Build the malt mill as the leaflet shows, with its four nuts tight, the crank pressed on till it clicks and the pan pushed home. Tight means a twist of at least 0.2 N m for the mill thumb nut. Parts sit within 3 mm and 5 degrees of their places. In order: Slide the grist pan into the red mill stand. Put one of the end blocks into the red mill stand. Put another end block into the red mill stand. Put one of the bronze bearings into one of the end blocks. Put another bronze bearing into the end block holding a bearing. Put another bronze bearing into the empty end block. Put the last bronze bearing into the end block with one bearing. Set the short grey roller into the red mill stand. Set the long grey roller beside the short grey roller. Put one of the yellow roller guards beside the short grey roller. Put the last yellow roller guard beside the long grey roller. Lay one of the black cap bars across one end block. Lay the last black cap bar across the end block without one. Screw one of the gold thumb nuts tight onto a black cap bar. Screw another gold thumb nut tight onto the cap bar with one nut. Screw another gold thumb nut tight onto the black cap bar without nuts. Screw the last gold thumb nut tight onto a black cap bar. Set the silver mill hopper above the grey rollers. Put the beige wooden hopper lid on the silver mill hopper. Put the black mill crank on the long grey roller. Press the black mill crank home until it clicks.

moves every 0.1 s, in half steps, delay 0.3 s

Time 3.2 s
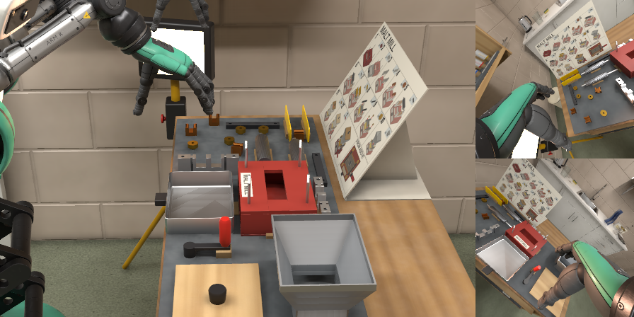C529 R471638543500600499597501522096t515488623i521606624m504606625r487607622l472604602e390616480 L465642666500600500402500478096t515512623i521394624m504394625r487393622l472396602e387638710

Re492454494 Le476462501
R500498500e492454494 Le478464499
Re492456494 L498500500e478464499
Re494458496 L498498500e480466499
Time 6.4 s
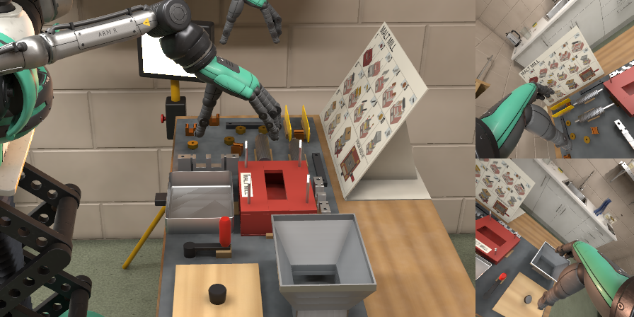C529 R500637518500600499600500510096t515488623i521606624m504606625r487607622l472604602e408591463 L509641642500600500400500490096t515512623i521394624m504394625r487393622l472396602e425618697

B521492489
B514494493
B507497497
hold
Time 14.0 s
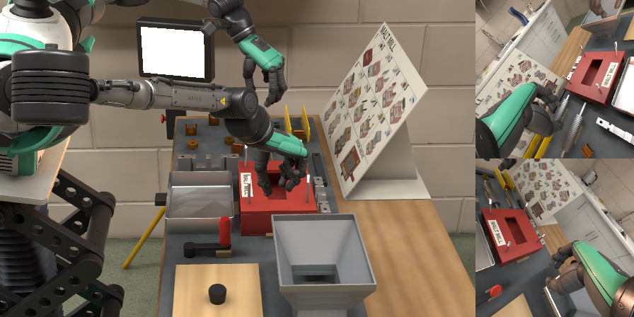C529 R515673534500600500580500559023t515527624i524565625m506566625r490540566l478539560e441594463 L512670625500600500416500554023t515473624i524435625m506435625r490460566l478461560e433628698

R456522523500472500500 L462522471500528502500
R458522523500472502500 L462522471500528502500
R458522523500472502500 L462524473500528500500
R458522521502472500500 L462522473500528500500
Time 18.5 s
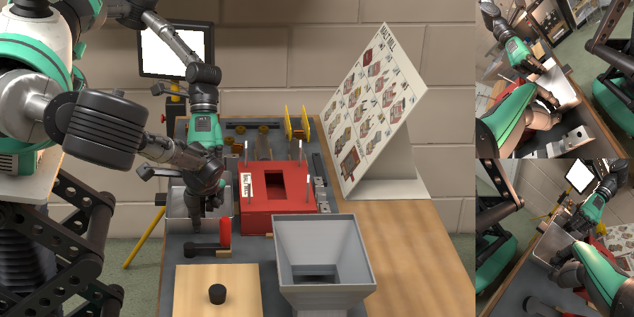C529 R478707555499600500497500600001t515540625i524556626m506556626r490541566l478539559e456610468 L478706601500600500497500600001t515460624i524444626m506443626r490460566l478461559e436640695

Rt505534480i495480490m498481489r500500497l501501497 Lt505466481i496518492m498519490r500500497l501499497
R500498500m499481489r500500497 Lr500500497
Rr500500497l500500498 L500496500m497518489r500500497l500500498
R502494500r500500497l500500498 L500494502r500500497l500500498
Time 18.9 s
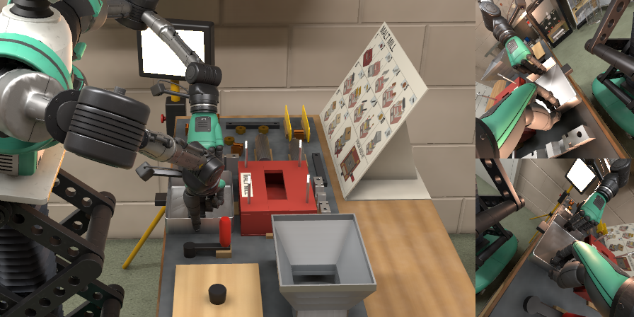C529 R478707555499600499497501600000t515543623i523554625m505555625r490541563l479540558e457610468 L478706601500600500497500600000t516457623i524445625m507445625r490460563l479460558e436640695

R502490500r500500497l500500498 L502488502502498500500r500500497l500500498
R504484500502500500500 L502484500
R504484498r500501497l500501498 L504484500t504467481m498519489r500499498l500499498
R502488498 L502486500500500498500
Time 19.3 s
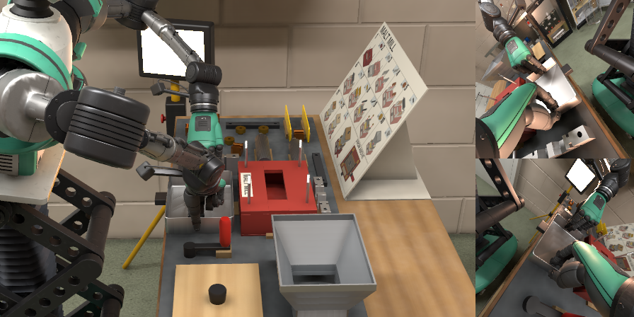C529 R478706555499600499497501600000t516543623i524554625m508554625r490541560l479540555e456610468 L478705601500600500497500600000t515457623i519445625m507445625r490460560l479460555e436640695

R502492500500498498500 L502490500
R500496500r500501499l500501498 Lr500499499l500499498
hold
hold
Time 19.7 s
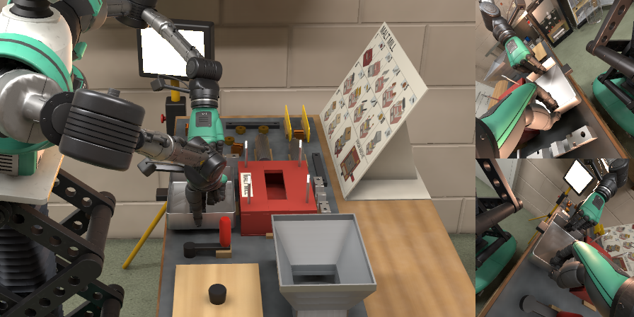C529 R479704555499600500497500600000t516543623i524554625m508554625r490541557l478541552e455610467 L478703601500600500496500600000t515457623i519445625m506445625r490459558l478459553e436639695

Li501517492r499499499
hold
L500498502t504467481i498515493r500499499
Li493512495
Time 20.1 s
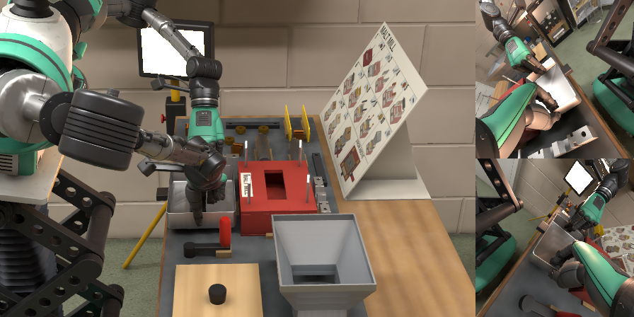C529 R479704555500600500496500600000t516542623i524554625m508554625r490542556l478542551e455610467 L479702601500600500496500600000t515457623i520445625m506445625r490458557l478458551e436639695

hold
Li497516493
hold
hold
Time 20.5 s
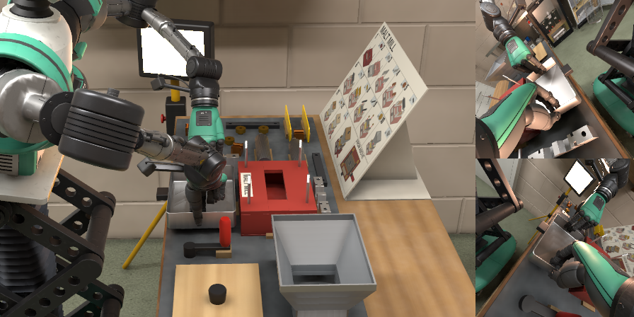C529 R479704555500600500496500600000t516543623i524554625m508554625r490542556l478542551e455610467 L479702602501600500496500600000t514457623i522445625m506445625r490457556l478458551e436639695

R502500498 L500500500502498500500
R504502498 L502502500
R504504498e507496509 L502502500500498500500
R502506500e509490513 L502506500
R502508500e509492511 L502510502
R502508500e507494509 L502508502
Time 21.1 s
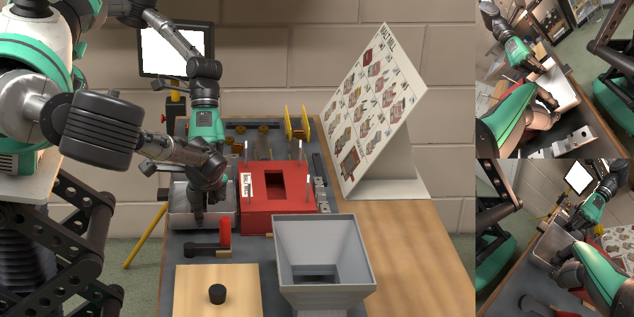C529 R480704555500600501496499600000t516543623i524554625m508554625r490542556l478542551e455610467 L479703601500600501496499600000t514457623i521445625m506445625r490457556l478458551e436639695

L500504500
R500498498i496482492m497481489r499501499 L500498500
R500492498 L500492500
R502488500i498481491 L502488500
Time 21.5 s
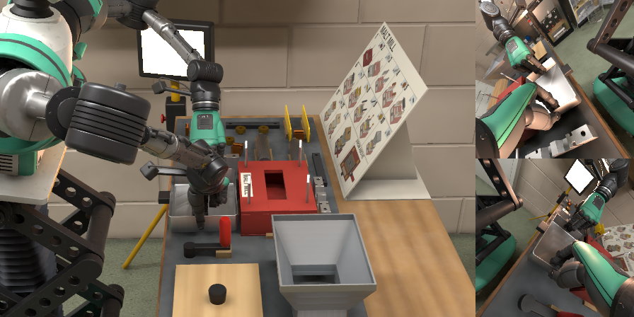C529 R480706555500600500496500600000t516543623i524554625m508554625r490542556l478542551e457609469 L479705602500600501495499600000t514457623i521445625m506445625r490457556l478458551e436640694

R504490500i501479490 L504490500
R506494500 L506494502
R506498502t504533481i498481491 L508498503
R506498500i496483492 L508498503
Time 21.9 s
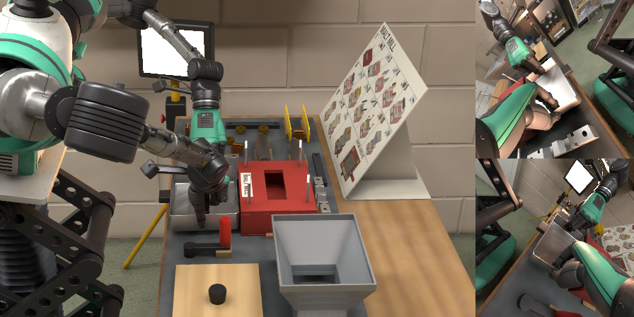C529 R480705555500600500496500600000t515543623i519554625m506554625r490543556l478542551e457608469 L479703601500600501495499600000t514457623i521445625m505446625r490457556l478458551e436640694

R506498498 L506498500
R506498496i494485493 L506498498
R504502498 L506500500
R506504500 L506504502
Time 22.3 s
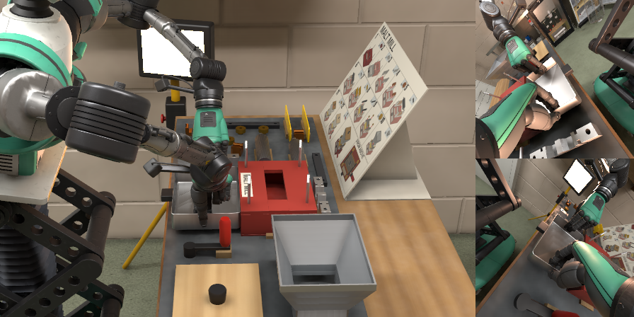C529 R482704555500600500496500600000t516542624i528553625m506554625r490543556l478542551e457608469 L481703602500600500495500600000t514457623i521445625m505445625r490457556l478458551e437640694

R506508500i495483492 L504508502
R504506500 L504508502
Ri497481491
Ri500480490
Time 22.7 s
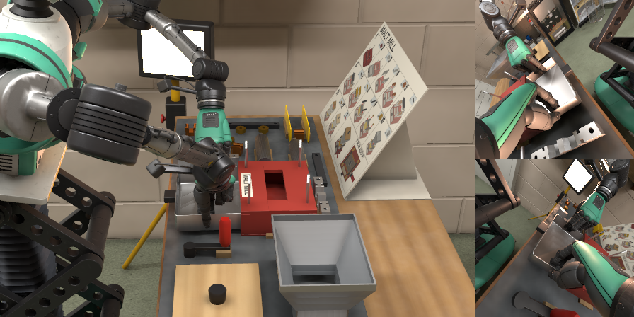C529 R483705555500600500496500600000t515542623i523554625m506554625r490543556l478542551e457609469 L482704602500600501495500600000t514457623i521445625m505445625r490457556l478458551e438640694

R500500498 L498498500
Ri495485493
hold
hold
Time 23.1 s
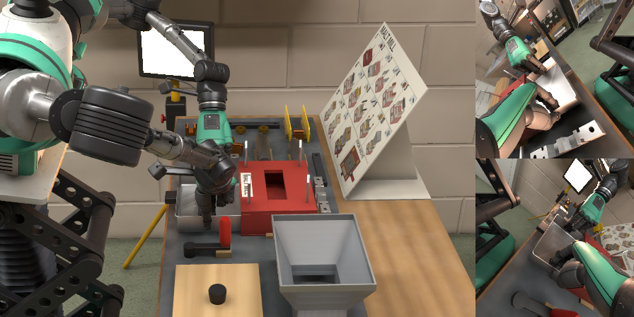C529 R484706555500600500496500600000t516542624i526553625m506553625r490543556l478542551e458610469 L483705602500600500495500600000t514457623i521445625m505445625r490457556l478458551e438640693

R504498500 L504498502
R508498501 L508500503
R512498499 L512500503
R512500499 L514500501
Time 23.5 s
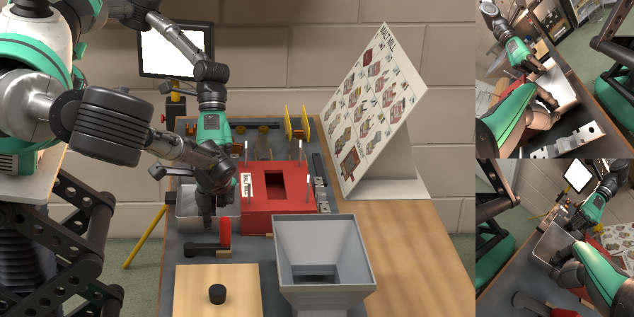C529 R484706555500600500496500600000t516542624i525554625m506554625r490543556l478542551e458610469 L483705601500600500495500600000t514457623i521445625m505445625r490457556l478458551e438640693

R512500499 L514500501
R512500501t502526487i496488495m499486493 L512500503t503475487i499513494m499515491
Rt500509497i499496499m499495498 Lt501491497i500504499m500505498
Rt500499500i500501500m499500500 Lt499500500i500499500m498500500
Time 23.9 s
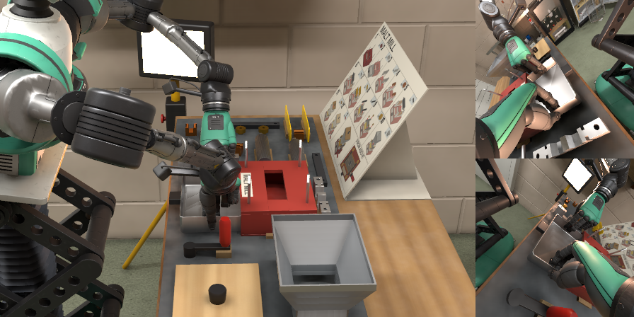C529 R486706555500600500496500600000t516542624i525554625m506554625r490543556l478542551e458611470 L485705602500600500495500600000t514457623i521445625m505445625r490457556l478458551e439641693

Rt499499500i500501500m498501500 Lt500501500i499498500m497499500
Rt500499499i500501499m499501499 Lt500501500i499498500m499499500
Rt500498499i500502499m499502499 Lt500502500i500498500m499498500
Rt500494500i500505499m499505499r500499501l500499501 Lt500507500i500495500m499495499r500501501l500501501
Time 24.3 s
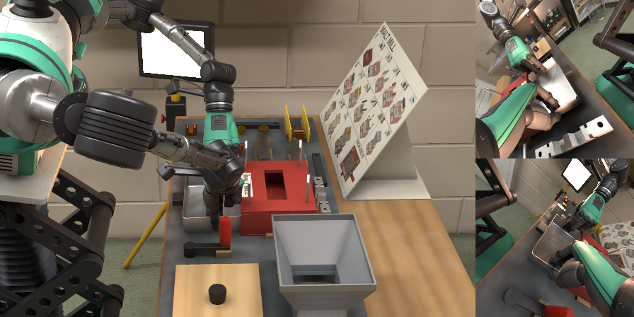C529 R487706555500600500496500600000t516540624i525555626m507555626r490543556l478542551e459611470 L486705602500600501495499600000t514459624i521444625m506444626r490457556l478458551e440641692

Rt499492501i499508500m500508500r500499502 Lt501508500i501494500m500493499r500503503
Rt499493501i499506500m500506500r500500505l501498505 Lt501507500i502496500m501495499r500502506l501502505
Rr500499504l501499504 Lm501498500l501501504
Ri499500500r500498507l501499506 Lt500502500r500500503l501501506
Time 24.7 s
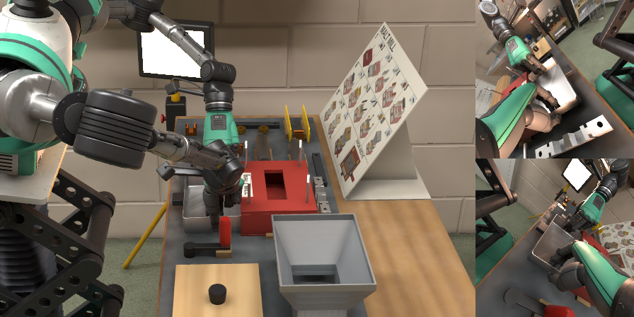C529 R487706555500600500496500600008t516536624i525559625m506559625r490542556l478541551e459611470 L486705602500600501495499600008t514463624i521440625m505440625r490458556l478459551e440641692

Rr500499505 Li501500500r500500502
Rm500499500r500499504l500499504 Lr500500502l500501503
Rr500500502 Lr500500502
Lr500500502l500500501
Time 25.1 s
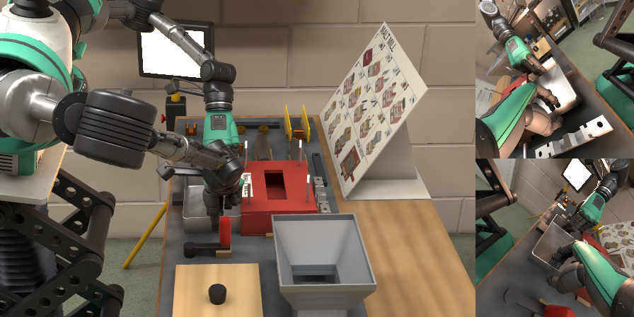C529 R487706555500600500496500600018t515531624i524564625m506564625r490540563l479540557e459611470 L486705602500600501495499600017t515469624i523437625m506436625r490460562l479460557e440641692

R500498500l501500500 L500498500r500500502
R500492500 L500490500
R498480500 L500480500e504486502
R494462502500500502500 L500460500
R487446507 L500440502
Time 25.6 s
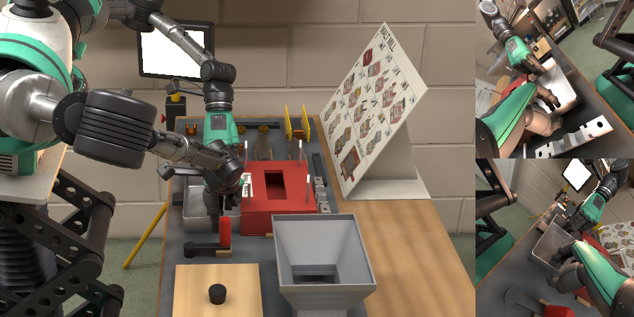C529 R487706555500600500496500600017t515531624i523563625m506563625r490540566l479539560e459611470 L486705602500600501495499600017t515469624i524437625m506436625r490460565l479461559e440641692

R471434518500500504500 L501416508
R450434529500500506500 L501404516500496500500
R433442540499500508500e495448518 L502398528500490500500
R423458547499500508500e504448530 L503402538500480500500
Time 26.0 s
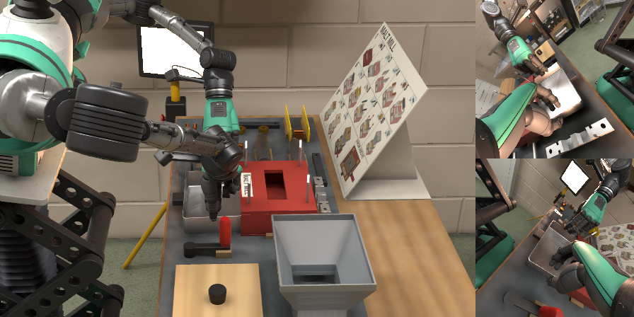C529 R486698556499600500496500600017t515531624i523563625m506563625r490540566l479539560e457608469 L486695602501600501495499600017t515469624i524437625m506436625r490460566l479461559e440638693

R418486551499500508500 L506408553500470502500
R423516547499500508500e529474550 L510420565500460502500
R437550538500500506500e542500555 L511438581500452502500
R454574527500500506500e550526556 L512456593500448502500
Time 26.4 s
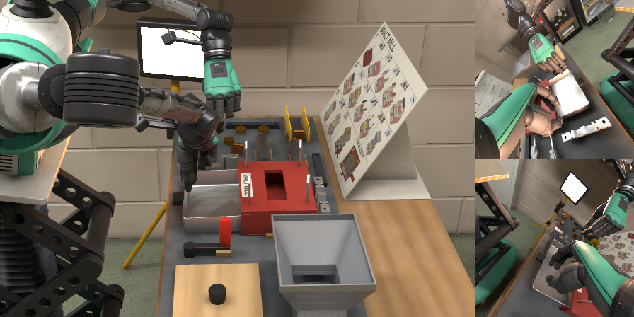C529 R472687565494600500496500600017t515531624i523563625m506563625r490540566l479539560e455598471 L487675609501600500485500599017t515469624i524437625m506436625r490460566l479461559e435631697

R471580518e547536545 L513476599500444500500
R483574509e536544531 L513494599500442500500
R494552504e521540511 L510508591500440502500e427492505
R502528500e510528497 L509510577502444502500
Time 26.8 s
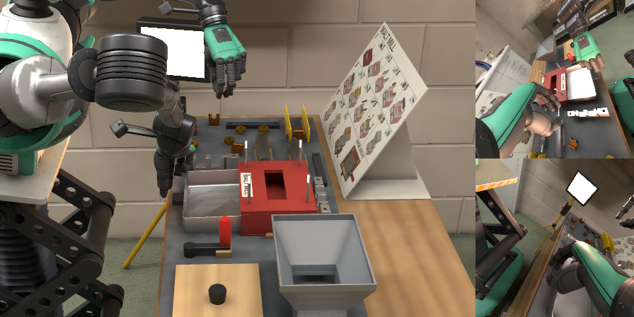C529 R460698572490599499496501600017t515531624i523563625m506563625r490540566l479539560e464597482 L490663626500600500452500588017t515469624i524437625m506436625r490460566l479461559e420625702

R512506501502500494500e501516490 L507506551502456500500e472490500
R518506499501500492500e499520486 L502510528502472500500e480498499
R532498500501500488500e495516484 L501502512500486498500
R544498501501502484500e495514486
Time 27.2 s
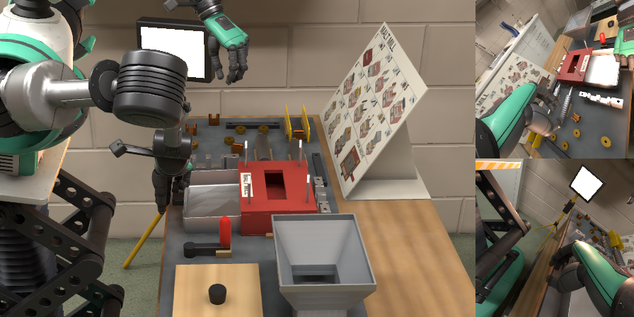C529 R459707573490599499496500600017t515531624i523563625m506563625r490540566l479539560e469604486 L493664643499600500421500562017t515469624i524437625m506436625r490460566l479461559e405623704

R546498503501502482500e497514490
R548498503501500482500e497512488
R546498503501500482500e498514494
R546500501501500482500
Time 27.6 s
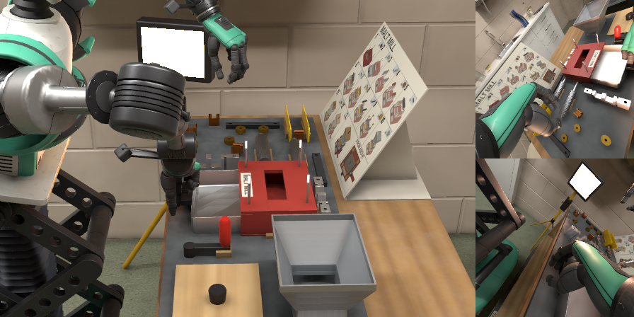C529 R466708573499600500496500600017t515531624i523563625m506563625r490540566l479539560e468608483 L493665646500600500416500554017t515469624i524437625m506436625r490460566l479461559e402623704

R548500501501500482500
R548498503501500482500m500501500
R546498503501500482500
R544498503501500482500
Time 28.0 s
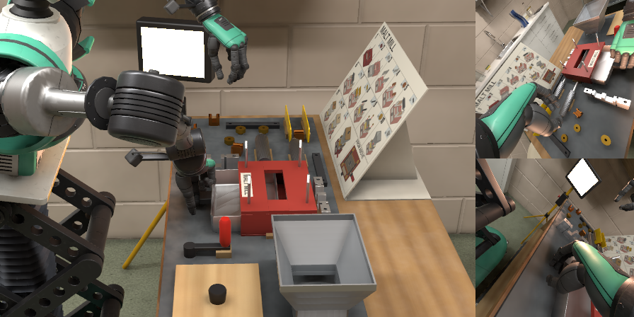C529 R476708574511599500496500600017t515531624i523563625m506563625r490540566l479539560e468610482 L493665645500600500416500554017t515469624i524437625m506436625r490460566l479461559e402622704

R540498503501500486500
R534500502501502488500
R526498502503500492500m500499500
R518500499502500494500
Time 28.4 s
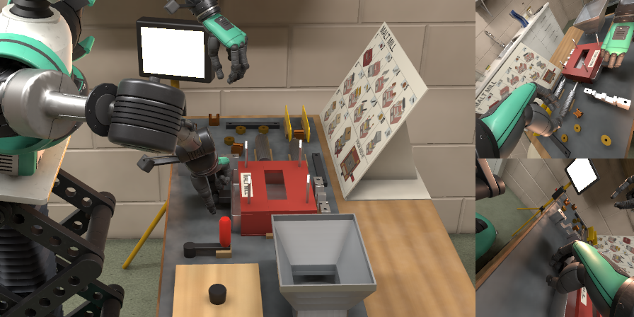C529 R486708574523597501496500600018t515531624i523563625m506564625r490540566l479539560e468612481 L493665645500600500416500554017t515469624i524437625m506436625r490460566l479461559e402622704

R512500501500500496500
R508500501
hold
Rm499501501
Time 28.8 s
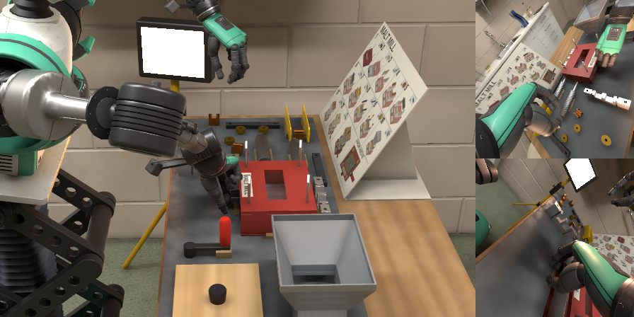C529 R491708574528596501496500600017t515531624i523563625m507563625r490540566l479539560e468613481 L493665645500600500416500554017t515469624i524437625m506436625r490460566l479461559e402622704

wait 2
Lt500502501i500497501m500501500
Lt500511503i499487503m499507496
Lt500525502i496473502m499518477
Lt500535499i493466498m500520460
Rm500502500 Lt501532497i494472496m501508461
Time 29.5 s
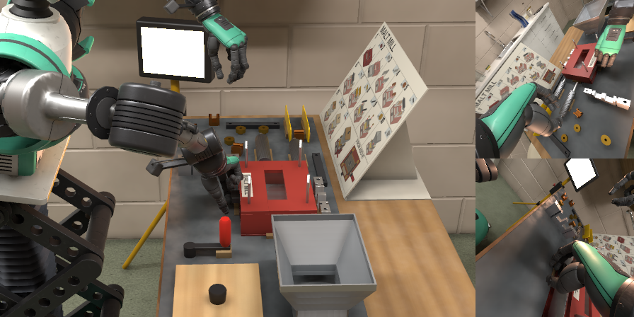C529 R491708574529596501496500600017t515531624i523563625m506563625r490540566l479539560e468614481 L493665645500600500416500554018t514469624i524436625m506437625r490460566l479461559e402622704

Li495484496m501502477
Lm500501491
Lm500501495
Rm499502501
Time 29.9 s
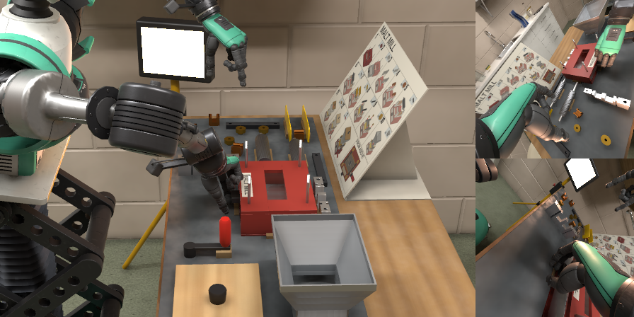C529 R491708574529596501496500600017t515531624i523563625m506563625r490540566l479539560e468614481 L493665645500600500416500554060t515504625i518400626m506457586r490460566l479461559e402622704

R502494500 Lt500490502i500505502m500499498
R500488500 L500500498500504500500t500484502i500511502
R494474500 L500502494500510500500t500485501i500511502
R486454499 L499504492500516500500t500490500i500512500
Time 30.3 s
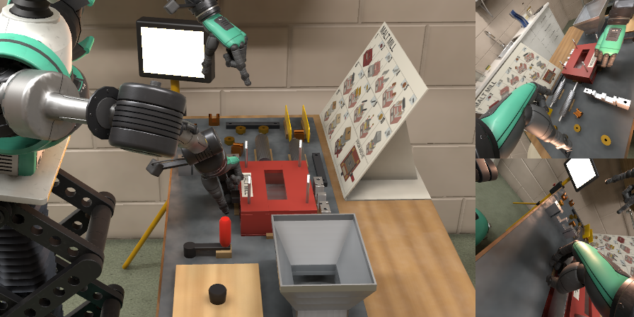C529 R491708574529596501496500600017t515531624i523563625m507563625r490540566l479539560e468614481 L493665645500600500416500554071t515512623i515394624m506457575r490460566l479461559e402622704

R480438493500506500500 L497506488500518500500t500491499i500510499
R481430483500514504500m500499499 L495508486500520500500t499488500i500509500
R491430461501524508500 L493510481500522500500t500488500i500511500
R502436438501534512500 L491514479500522500500t500489500i500512500
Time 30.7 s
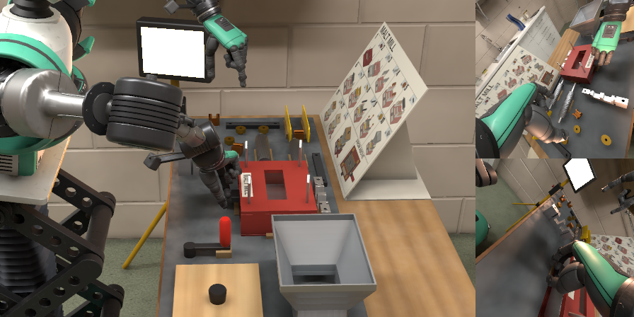C529 R490703574529596501496500600018t515531624i523563625m506565626r490540566l479539560e467610480 L493665644500600500420500559048t516495625i515408626m506457574r490460566l479461559e403623704

R513444421501540512500 L492518477500522500500i500511500
R518450411501538512500 L492518475500522500500t500493499i500508499m500500499
R520454407501536512500e415516430 L494520476500522500500t500502500i500502500m500499500
R519456405501534512500 L492522473500520500500t500498499i500504499m500499500
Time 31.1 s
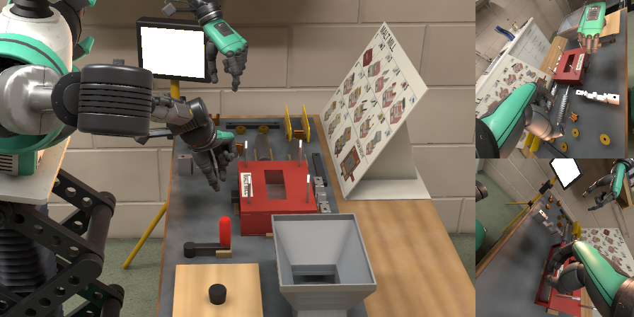C529 R488689567525597498512499599018t515531624i523563625m506564625r490540566l479539560e457602472 L492667641500600500429500571027t515482625i515422626m506457574r490460566l479461559e405623704

R519458403501534512500 L492524473500520500500t501486497i502516497m500500498r500500498l500500498
R519458403503534510500 L492522473500520500500t500499500i499500500m500501500r500500501l501500500
R519462403503534510500 L492522473500520500500i499495501r500500501l500500501
R519464401505536512500 L490524473500520500500l500500501
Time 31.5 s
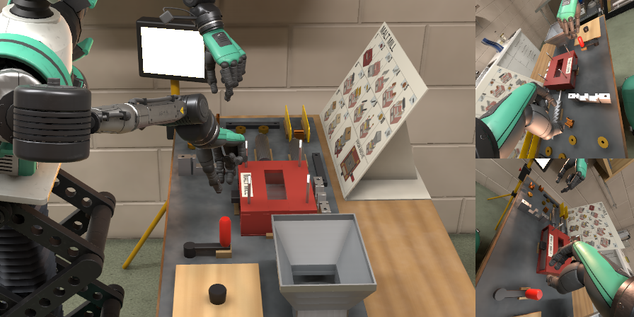C529 R491679548516599494537499593018t515531624i523563625m506564625r490540566l479539560e439605457 L490672636500600500441500581021t515478624i515429625m506456574r490460566l479461559e409624704

R519466403505538512500 L492524473500520500500
R518470407507542513500 L492524473498520500500
R515478423505540510500 L492524475498520500500
R512488447505532508500 L492526475500520500500
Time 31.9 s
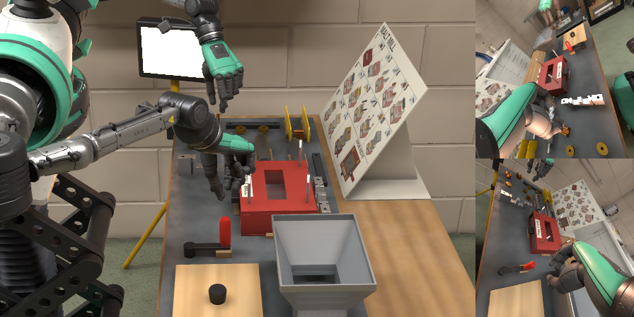C529 R494671529508600496558499581018t515531624i523563625m506564625r490540566l479539560e421619449 L488677631500600500453500588018t515476624i515429625m506457574r490460566l479461560e413626704

R506494472502518504500 L492524475500520500500
R503498488500508502500 L492524475500522500500
L492522475500522500500
L494522478500522500500
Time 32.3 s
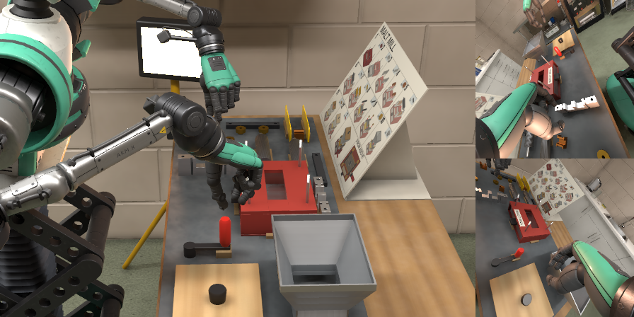C529 R496666514501600500577499563018t515531624i523563625m506564625r490540566l479539560e412632448 L486682625500600500467500594019t515477624i515429625m506457574r490460566l479461560e417628703

L493520480500520500500e524506494
L493520481500520500500e524504494
Re502490500 L495518484500518500500
L495522486500514500500
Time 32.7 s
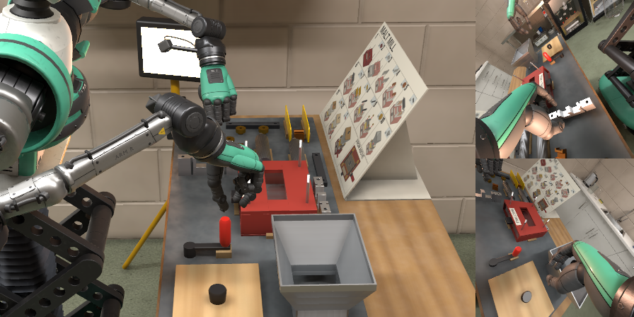C529 R497666513500600500580500560018t515531624i523563625m506564625r490540566l479539560e411633448 L484687620500600500482500598019t515477624i515429625m506457574r490460566l479461560e422630701

L497522490500508500500
L496520494500504500500
L498512498
L500506500
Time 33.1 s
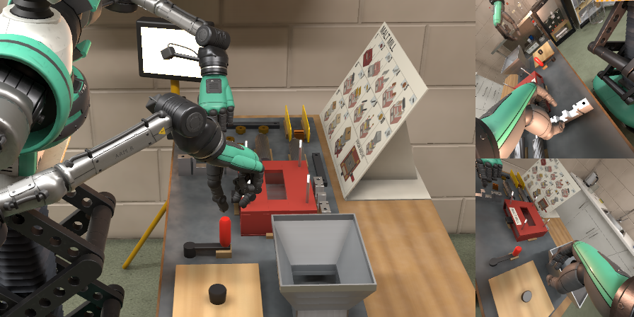C529 R497666512500600500580500560018t515531624i523563625m506564625r490540566l479539560e411632448 L483691617500600500494500600019t515477624i515429625m506457574r490460566l479461560e427632700

hold
hold
hold
L500504500
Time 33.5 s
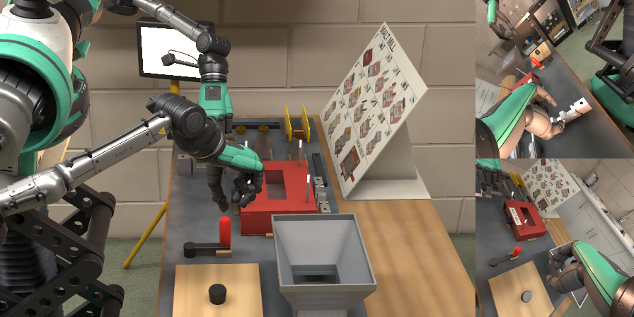C529 R497666512500600500580500560018t515531624i523563625m506564625r490540566l479539560e411632448 L483694616500600500496500600019t515477624i515429625m506457574r490460566l479461560e428633699

L500512500
L502522500502500500500
L502530500
L500530500
L500526500
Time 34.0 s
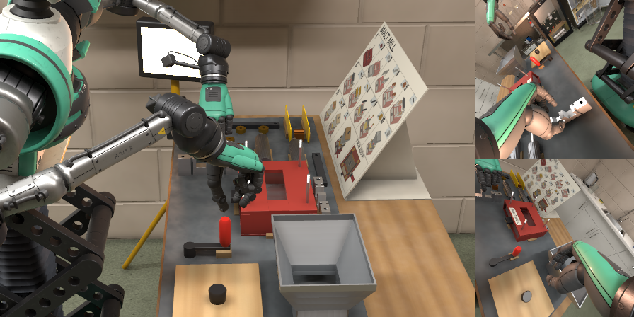C529 R497666512500600500580500560018t515531624i523563625m506564625r490540566l479539560e411632448 L483695616500600500496500600019t515477624i515429625m506457574r490460566l479461560e428633699

L500516500
L500510500
L500504500
hold
